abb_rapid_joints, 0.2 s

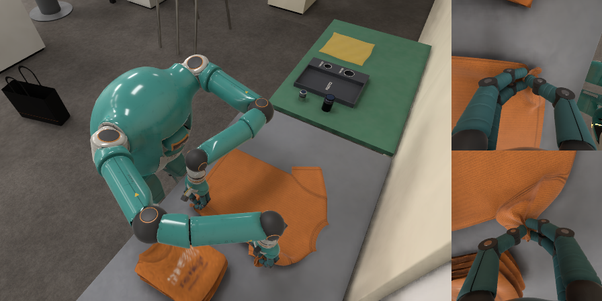R joints 112 54 -79 68 97 -88 52, 633 -197 70, 0 1 -100, 97 -24 -1, 0, tips 0 -6 143, 12 6 144, -12 8 145. L joints 116 19 -76 103 -93 83 -71, 336 -144 41, -1 -11 -99, -100 -1 1, 0, tips 0 5 142, 12 -7 145, -12 -5 144. Torso joints 384. Base. Camera 710 -526 1000, -34 53 -78, 84 54 0
T_ROB_R: MoveAbsJ [112.5,53.7,-79.1,67.7,97.1,-87.6,52.5], vmax, fine, tool0;
T_ROB_R: g_MoveTo 0.0;
T_ROB_R: Set_thumb [0.0,-6.5,142.8];
T_ROB_R: Set_index [11.5,6.2,144.4];
T_ROB_R: Set_middle [-11.5,7.5,144.7];
T_ROB_L: MoveAbsJ [116.0,19.1,-76.1,102.8,-92.6,82.5,-70.8], vmax, fine, tool0;
T_ROB_L: g_MoveTo 0.0;
T_ROB_L: Set_thumb [0.0,5.0,141.9];
T_ROB_L: Set_index [11.5,-7.4,144.8];
T_ROB_L: Set_middle [-11.5,-5.2,144.0];
Set_torso [383.7];
Set_base [0.0,0.0,0.0];

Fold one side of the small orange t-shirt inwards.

T_ROB_R: MoveAbsJ [113.3,53.3,-78.7,67.5,97.4,-88.6,51.9], vmax, fine, tool0;
T_ROB_R: Set_thumb [0.0,13.5,130.8];
T_ROB_R: Set_index [11.5,-9.1,136.7];
T_ROB_R: Set_middle [-11.5,-9.4,136.6];
T_ROB_L: MoveAbsJ [115.4,20.5,-75.5,104.7,-93.3,81.5,-70.4], vmax, fine, tool0;
T_ROB_L: Set_thumb [0.0,-12.4,131.8];
T_ROB_L: Set_index [11.5,9.6,136.5];
T_ROB_L: Set_middle [-11.5,8.7,137.0];
